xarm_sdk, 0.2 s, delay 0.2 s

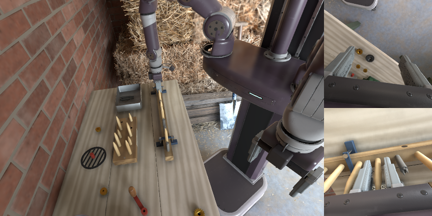R 214 -446 80, -1 1 -100, 46 89 1, 27. L 322 245 275, 0 0 -100, 0 100 0, 94. Base. Camera 624 290 684, -37 -65 -67, -83 56 -9
right.set_servo_cartesian([213.6, -446.3, 79.9, 179.7, -0.6, 152.6])
right.set_gripper_position(242)
left.set_servo_cartesian([321.6, 245.0, 274.7, 179.9, 0.0, 180.0])
left.set_gripper_position(850)
base.move(0.0, 0.0, 0.0)

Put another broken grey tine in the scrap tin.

right.set_servo_cartesian([188.8, -422.7, 88.5, 179.7, -0.6, 152.6])
left.set_servo_cartesian([321.4, 244.7, 274.7, 180.0, 0.0, 180.0])
base.move(0.1, 0.0, 0.0)
